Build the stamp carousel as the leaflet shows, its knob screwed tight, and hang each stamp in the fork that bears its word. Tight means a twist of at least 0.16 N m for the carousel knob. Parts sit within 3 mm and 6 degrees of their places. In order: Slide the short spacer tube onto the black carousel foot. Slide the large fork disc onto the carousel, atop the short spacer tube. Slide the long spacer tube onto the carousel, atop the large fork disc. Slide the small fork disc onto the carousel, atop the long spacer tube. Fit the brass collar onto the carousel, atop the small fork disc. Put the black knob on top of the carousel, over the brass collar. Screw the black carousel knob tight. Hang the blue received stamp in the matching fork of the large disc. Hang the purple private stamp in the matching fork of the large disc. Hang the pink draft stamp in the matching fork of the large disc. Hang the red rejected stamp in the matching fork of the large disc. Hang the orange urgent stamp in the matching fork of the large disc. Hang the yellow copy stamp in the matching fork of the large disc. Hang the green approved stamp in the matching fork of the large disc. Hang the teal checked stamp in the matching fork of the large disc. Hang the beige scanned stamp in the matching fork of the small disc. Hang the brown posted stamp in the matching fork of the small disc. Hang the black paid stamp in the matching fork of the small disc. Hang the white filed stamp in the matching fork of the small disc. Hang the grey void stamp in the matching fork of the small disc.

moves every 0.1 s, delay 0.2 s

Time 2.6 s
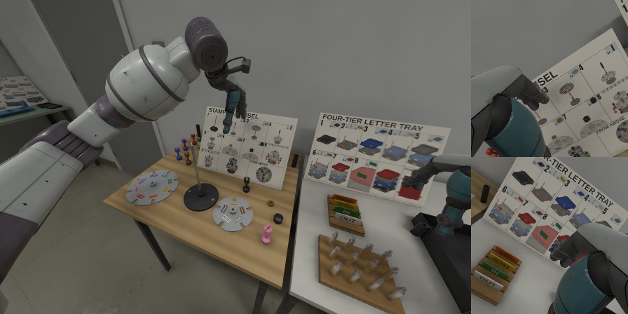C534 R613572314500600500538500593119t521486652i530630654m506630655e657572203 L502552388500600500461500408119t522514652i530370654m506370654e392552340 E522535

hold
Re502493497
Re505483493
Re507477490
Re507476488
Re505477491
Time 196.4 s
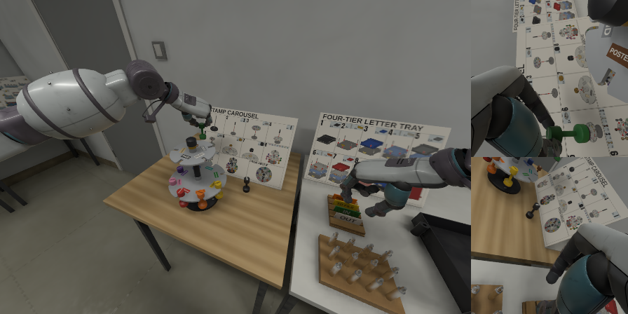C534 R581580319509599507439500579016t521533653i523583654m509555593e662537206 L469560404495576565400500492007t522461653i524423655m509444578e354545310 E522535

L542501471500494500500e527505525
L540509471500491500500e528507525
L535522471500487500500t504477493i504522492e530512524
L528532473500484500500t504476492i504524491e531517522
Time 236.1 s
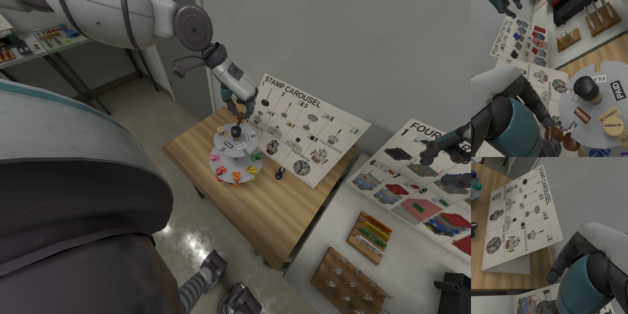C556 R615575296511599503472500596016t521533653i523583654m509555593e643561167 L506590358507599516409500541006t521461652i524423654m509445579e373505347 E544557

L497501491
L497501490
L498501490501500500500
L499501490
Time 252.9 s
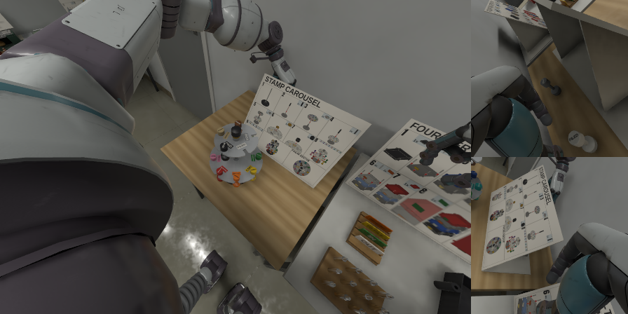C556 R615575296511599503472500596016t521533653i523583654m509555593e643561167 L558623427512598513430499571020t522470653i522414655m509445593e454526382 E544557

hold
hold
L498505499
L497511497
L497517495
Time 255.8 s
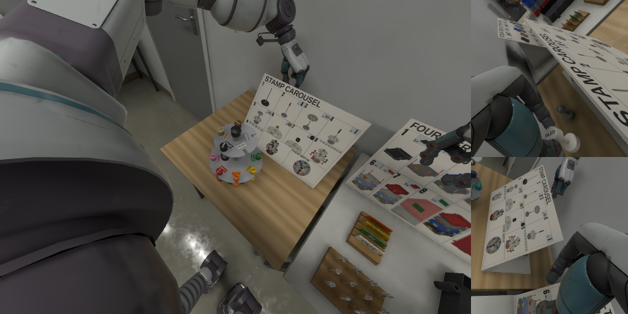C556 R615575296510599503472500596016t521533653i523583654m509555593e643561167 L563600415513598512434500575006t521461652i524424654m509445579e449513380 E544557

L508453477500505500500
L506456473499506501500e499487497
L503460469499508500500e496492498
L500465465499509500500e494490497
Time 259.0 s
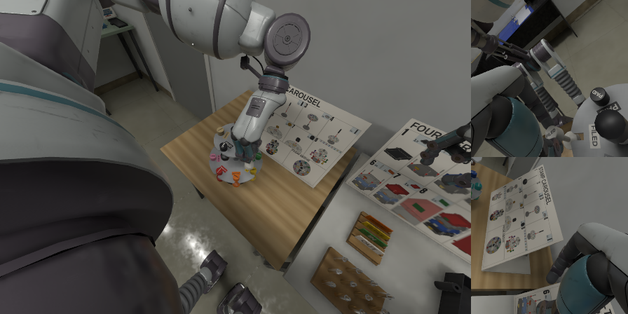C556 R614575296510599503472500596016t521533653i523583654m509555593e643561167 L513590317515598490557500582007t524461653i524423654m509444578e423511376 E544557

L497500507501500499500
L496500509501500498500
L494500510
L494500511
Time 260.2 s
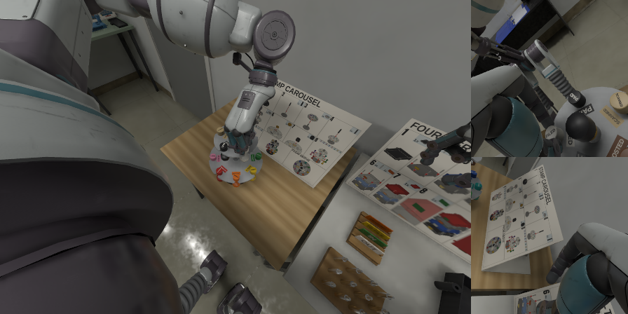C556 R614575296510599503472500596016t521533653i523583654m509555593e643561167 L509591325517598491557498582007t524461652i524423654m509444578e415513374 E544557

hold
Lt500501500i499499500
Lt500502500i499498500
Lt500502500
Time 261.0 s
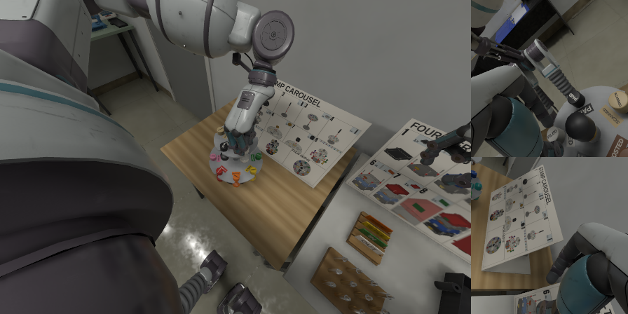C556 R614575296511599503472500596016t521533653i523583654m509555593e643561167 L509591325517598491557498582013t523465653i523419655m509444579e415513374 E544557

Lt499501500i500499500m500501507
Lm500500506
hold
Lm500499502
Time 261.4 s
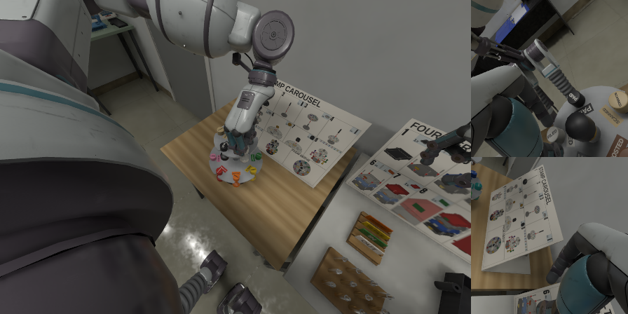C556 R614575296511599503472500596016t521533653i523583654m509555593e643561167 L509591325517598491557498582014t523467653i523417655m509447588e415513374 E544557

L500496501
L499489501
L497480501
L496474501
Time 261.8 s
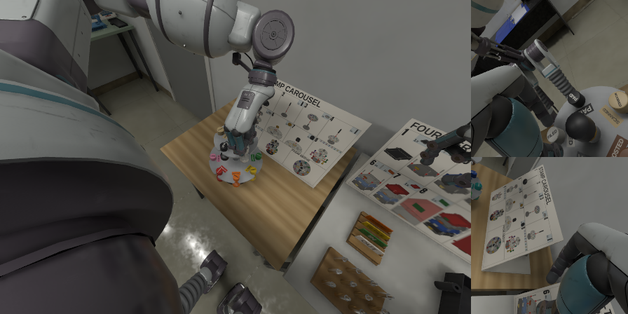C556 R614575296511599503472500596016t521533653i523583654m509555593e643561167 L509591325517598491557498582015t522467653i523417655m509446592e415513374 E544557

L498477501
L500484500
L500492500500500501500
hold
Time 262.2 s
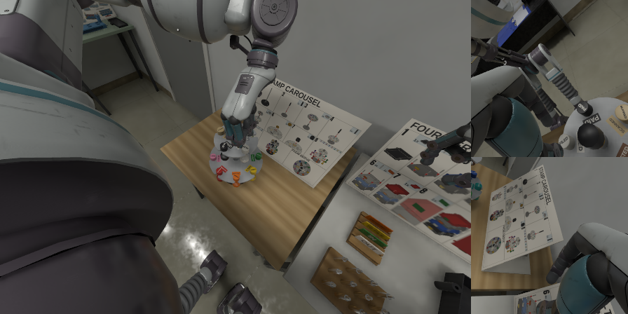C556 R614575296511599503472500596016t521533653i523583654m509555593e643561167 L508581326518598491557497582015t522467653i523417655m509446592e412510373 E544557

hold
hold
hold
hold
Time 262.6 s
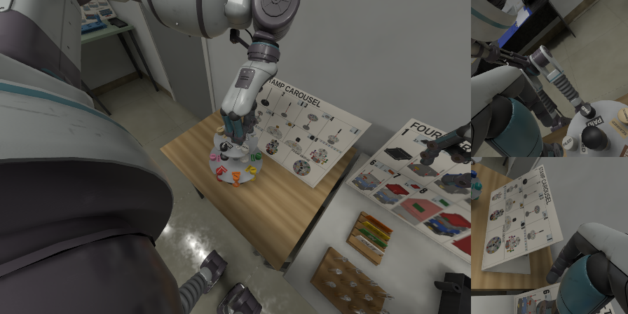C556 R614575296511599503472500596016t521533653i523583654m509555593e643561167 L508579325517598491557498582015t522467653i523417655m509446592e412509372 E544557

Le502489498
Le503480496
Le504477495
L500500500e503479495
Le503479495
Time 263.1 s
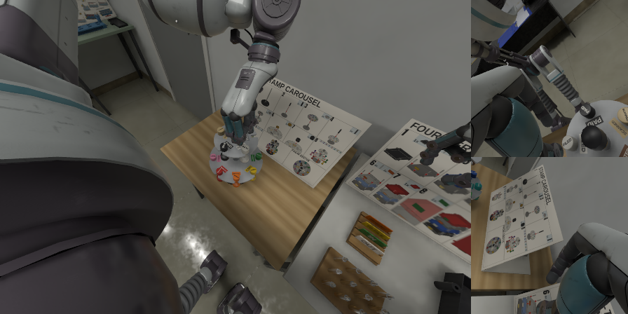C556 R615575296511599503472500596016t521533653i523583654m509555593e643561167 L508579325517598491557498582015t522467653i523417655m509446592e413505371 E544557

L500500501e503480495
Le505478494
Le506476493
Le505477493
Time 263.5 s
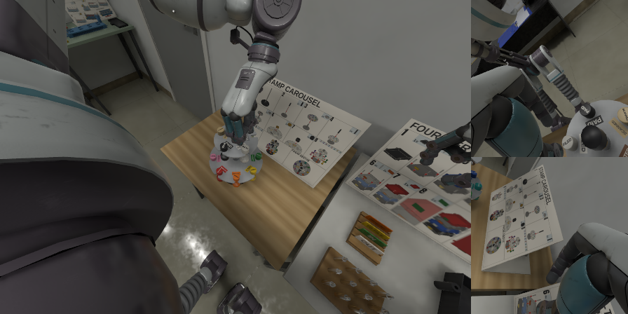C556 R615575296511599503472500596016t521533653i523583654m509555593e643561167 L508580326517598491557498582015t522467653i523417655m509446592e414496369 E544557

hold
hold
L499500501
hold
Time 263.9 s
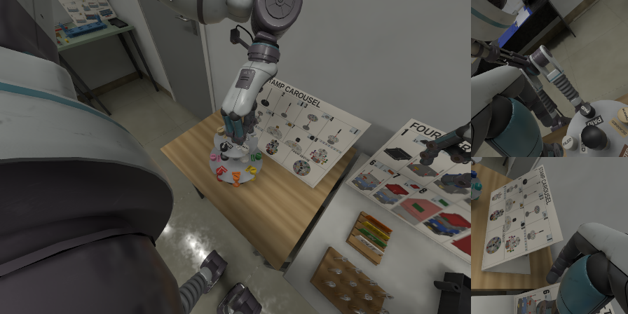C556 R615575296510599503472500596016t521533653i523583654m509555593e643561167 L508579326517598491557498582015t522467653i523417655m509446592e416488367 E544557

hold
L501500500t499502500i499499500
L507499505500497499500t499503501i499497500
L515498510501494498500
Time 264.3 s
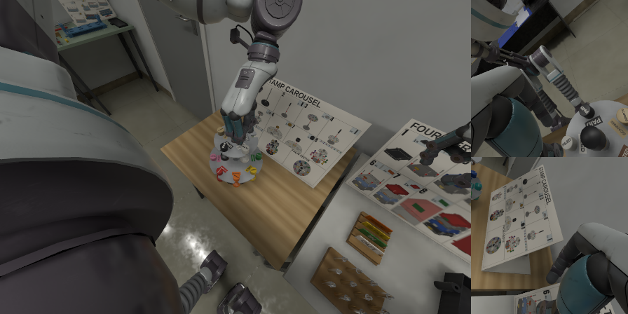C556 R615575296511599503472500596016t521533653i523583654m509555593e643561167 L508579326517598491557498582015t522467653i523417655m509446592e416488367 E544557

L525497516501493498500
L535495521502491498500
L542494523503490499500e531485502
L546494524503491500500e538483502
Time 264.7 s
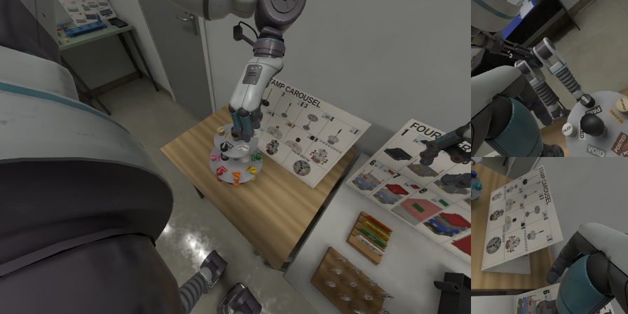C556 R615575296511599503472500596016t521533653i523583654m509555593e643561167 L515579330520598493551496586020t521470654i522414655m509445592e419487368 E544557

L547495524503492501500e542488503
L548495524504492502500e539503508
L548495524504492502500e536517512
L548496524504492502500e535526514
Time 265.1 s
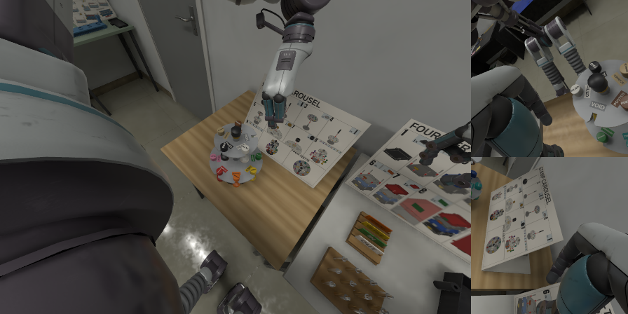C556 R615575296511599503472500596016t521533653i523583654m509555593e643561167 L533576341519598499539493592020t521470654i522414655m509445592e435481369 E544557

L548496524503492502500e535531514
L548496523503492502500e538529511
L548498523503491501500e538524507
L549499523503490501500e537518503
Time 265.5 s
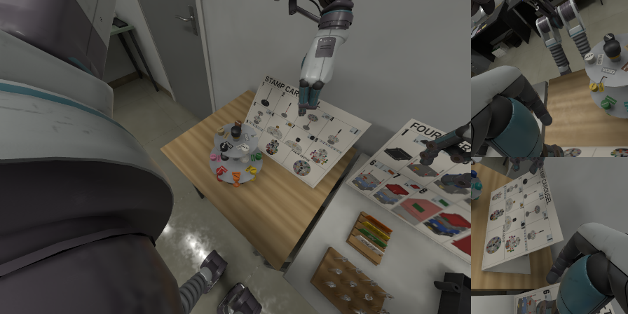C556 R615575296511599503472500596016t521533653i523583654m509555593e643561167 L554574351514599506528490596020t521470654i522414655m509445592e452491374 E544557

L548500524503488499500e536513500
L546501525503487497500e530518501
L542505526503486495500e522520502
L537510526503484493500e516513501
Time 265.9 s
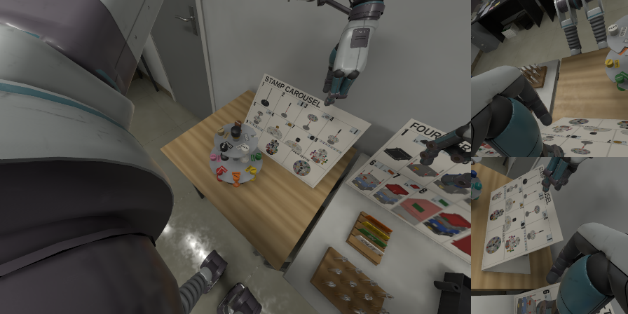C556 R615575296511599503472500596016t521533653i523583654m509555593e643561167 L575573362511599511513488598020t521470654i522414655m509445592e469499376 E544557

L530518526502484491500
L523525525501486490500
L515535526500488490500
L509543525500490490500
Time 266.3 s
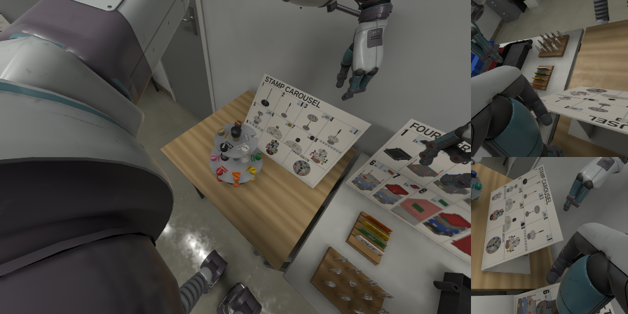C556 R615575296511599503472500596016t521533653i523583654m509555593e643561167 L591578374515597516490485598020t521470654i522414655m509445592e477507376 E544557

L503548524498492491500
L498549523497495492500e490529506
L495550520496498493500e493531505
L494548518496500495500
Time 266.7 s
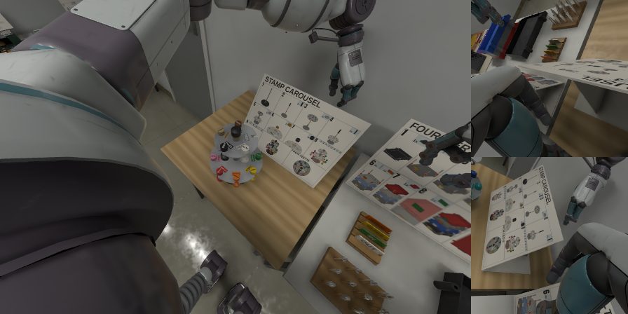C556 R615575296511599503472500596016t521533653i523583654m509555593e643561167 L597595384524595518473489596020t521470654i522414655m509445592e475518379 E544557

L494542516496501496500
L494533513497501497500
L495524508498501499500
L497515504499501499500
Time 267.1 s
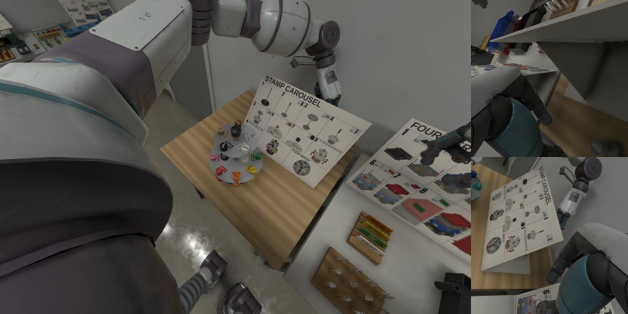C556 R614574296511599503472500596016t521533653i523583654m509555593e643560167 L595614392531594512472497596020t521470654i522414655m509445592e474531380 E544557

L499507502
hold
hold
hold
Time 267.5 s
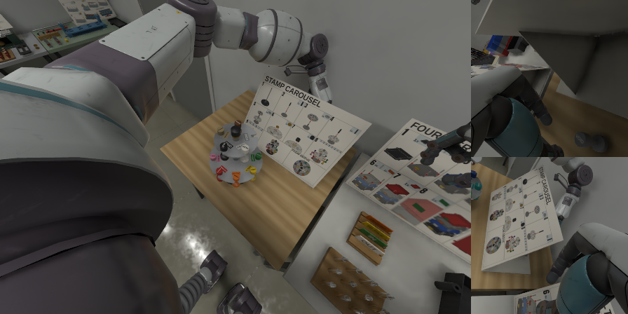C556 R614574296511599503472500596016t521533653i523583654m509555593e643561167 L593622394533594509473500596020t521470654i522414655m509445592e474537380 E544557

L497505500
L495511501
L493518502
L493521502
L494522501
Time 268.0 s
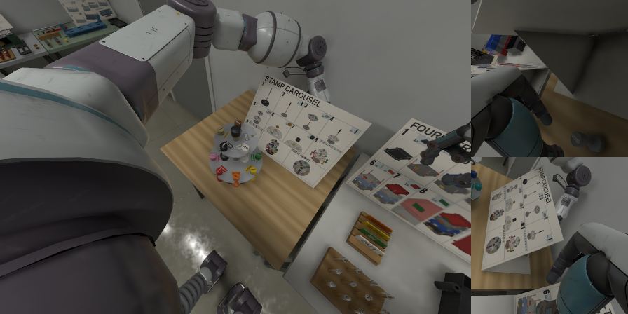C556 R614575296510599503472500596016t521533653i523583654m509555593e643561167 L592624395533594509473500596020t521470654i522414655m509445592e473538380 E544557

L497520501t500496500i500501500
L499514501t500493500i501505500e504503499
L500508500i501508500e504499499
Lt500494499i501510500
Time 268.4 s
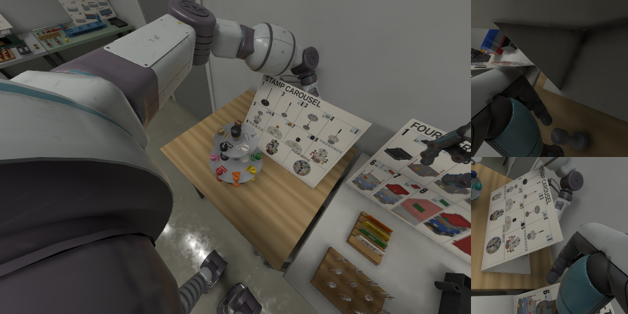C556 R614574296511599503472500596016t521533653i523583654m509555593e643561167 L590633395533594509473500596019t521469654i522414655m509445592e473542380 E544557

Lt500495500i500505500
L499501500t500499500i500501500
Lt501490497i501509497m500500499
Lt502480493i503519493m500501496
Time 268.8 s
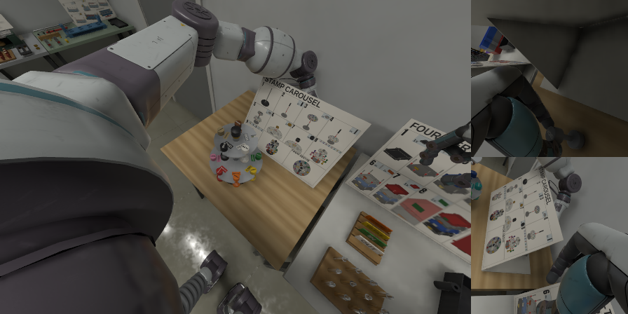C556 R615575296511599503472500596016t521533653i523583654m509555593e643561167 L590636395533594509473500596009t521463654i523422655m509445592e474543380 E544557

Lt503476492i504523492
L500499500t503475491i504524491m500500496
L500494500m500500496
L500487500m500500496
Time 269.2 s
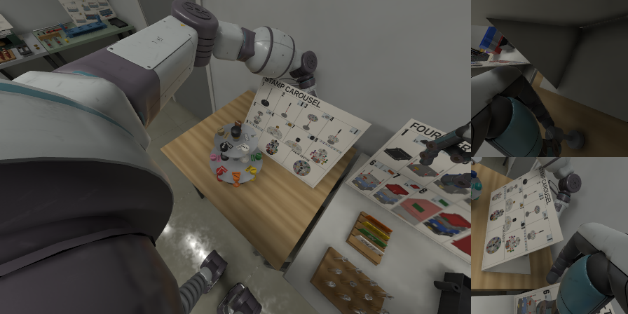C556 R615575296511599503472500596016t521533653i523583654m509555593e643561167 L590636395533594510473500596006t521461653i524423654m509446589e474543380 E544557

L500476500500501500500m500500496
L500465500m500500496
L500454500500501500500
L498448499500502501500m500500497
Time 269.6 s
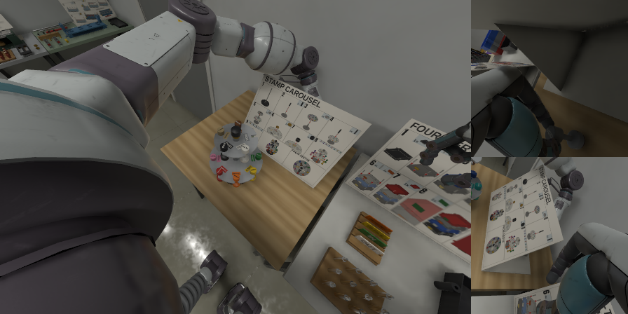C556 R615575296510599503472500596016t521533653i523583654m509555593e643561167 L590630395533594509473500596005t521460653i524423654m509446584e472540380 E544557

L497445498
L497445497499501500500m500499498
L495446496499502500500
L494446495
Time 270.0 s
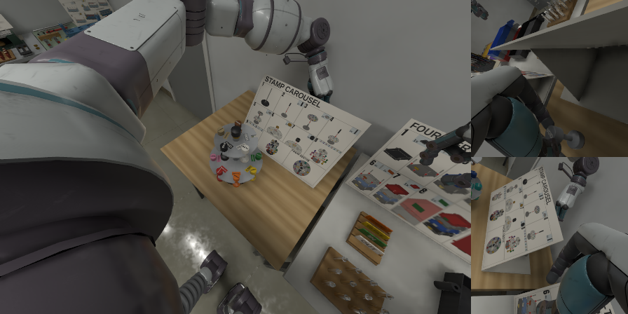C556 R615575296510599503472500596016t521533653i523583654m509555593e643561167 L589608395533594509475499597005t521460653i524423654m509446580e469529381 E544557

L492447494
L489448491
L483451486
L478455481500499500500
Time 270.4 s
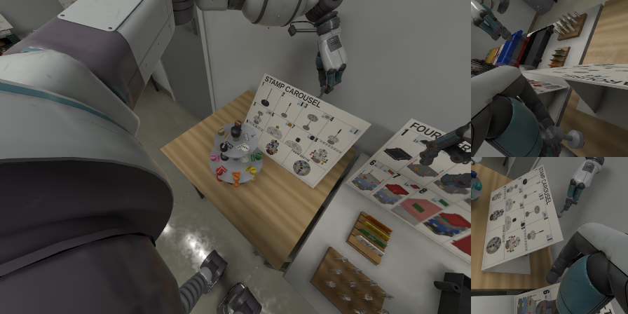C556 R615575296510599503472500596016t521533653i523583654m509555593e643561167 L586585393533594508477500597006t521460653i524423654m509445579e463518380 E544557

L472464475500497500500
L466473470499496501500
L461484466499495501500
L460493464499495500500
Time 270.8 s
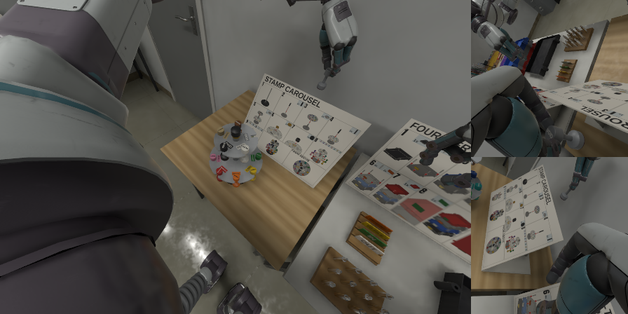C556 R615575296510599503472500596016t521533653i523583654m509555593e643561167 L577565384533594510474499597006t521460653i524423654m509445579e450508379 E544557

L459499464499496500500
L459501464499496500500
L458503463499496500500
L458505464499497500500
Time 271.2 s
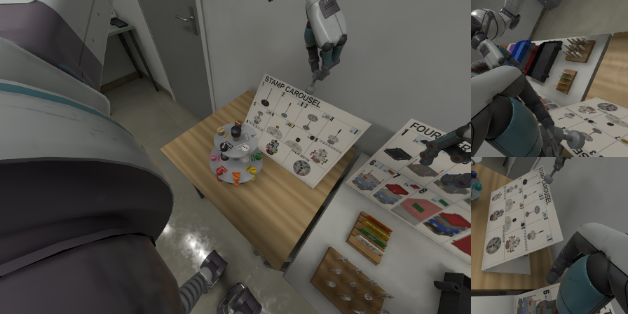C556 R615575296510599503472500596016t521533653i523583654m509555593e643561167 L560561369532594512467499594006t521460653i524423654m509445579e429506376 E544557

L460511465498498501500
L463520467498498501500
L469531473499497500500
L474540478499497500500
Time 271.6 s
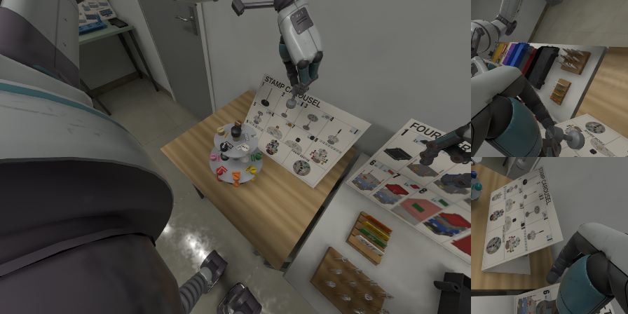C556 R615575296510599503472500596016t521533653i523583654m509555593e643561167 L542563353532594514462499593006t521460653i524423654m509445579e409510371 E544557

L480544484499498501500
L484542488499498501500
L486533492
L486523494500499500500
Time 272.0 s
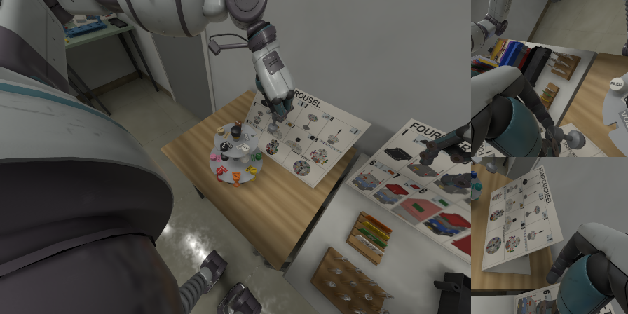C556 R615575296510599503472500596016t521533653i523583654m509555593e643561167 L531579343531594515458500591006t521460653i524423654m509445579e397518367 E544557

L489513497
L493506498
hold
L500500500
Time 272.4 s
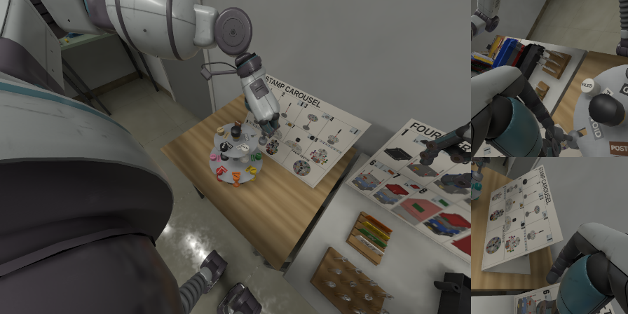C556 R615575296510599503472500596016t521533653i523583654m509555593e643561167 L525590341531594515456500590006t521460653i524423654m509445579e391523364 E544557

hold
hold
L496500501499500500500
L492501502498500500500
